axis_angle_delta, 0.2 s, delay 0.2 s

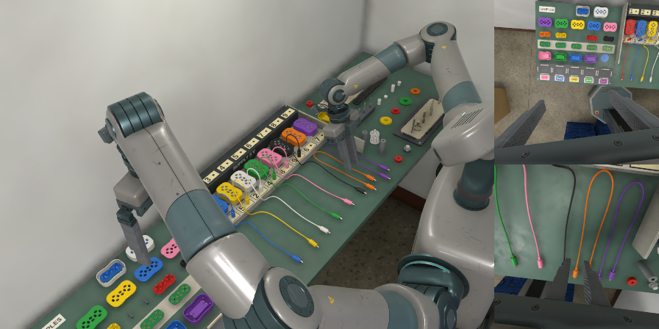R 415 -366 69, -32 8 -95, -24 -97 0, 24. L 523 378 522, 0 0 -100, 0 -100 0, 128. Base. Camera 68 801 1264, 38 -60 -70, -88 -48 -7

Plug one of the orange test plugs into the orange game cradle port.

right position: -1.9 0.0 -1.5; rotation: 0.21 0.98 -0.02 10.3
left position: 0.0 0.0 0.0
base: 0.0 0.0 0.0
